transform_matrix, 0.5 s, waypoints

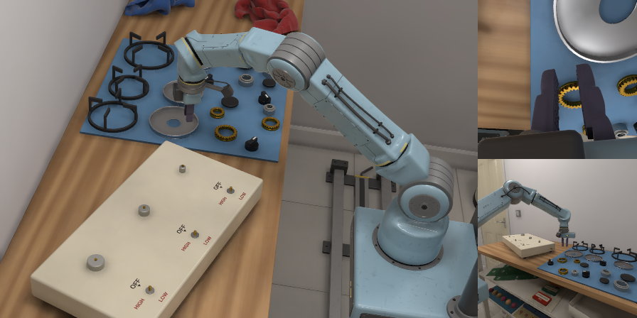R 627 -247 85, 1 -1 -100, 35 -94 1, 17. Base. Camera 420 1301 1252, 3 -77 -64, -99 -12 9
matrix: 0.938 0.347 0.007 0.627 0.347 -0.938 -0.007 -0.247 0.005 0.009 -1.000 0.085; gripper: 0.017
base: 0.000 0.000 0.000

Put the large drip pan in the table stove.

matrix: 0.938 0.347 0.007 0.650 0.347 -0.938 -0.007 -0.236 0.004 0.009 -1.000 0.027
